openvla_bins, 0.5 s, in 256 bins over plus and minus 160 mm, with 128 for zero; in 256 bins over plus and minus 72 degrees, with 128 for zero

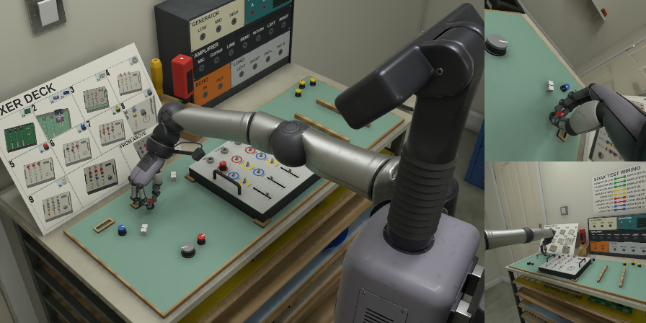R -211 88 1338, 0 77 64, -72 44 -53, 8, tips 13 28 104, 21 47 105, 5 50 106, -8 35 48. Base. Camera 970, 0 -77 -64

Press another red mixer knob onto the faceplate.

186 78 142 128 162 156 0 128 132 126 127 127 127 128 126 126 128 129 127 128 128 128
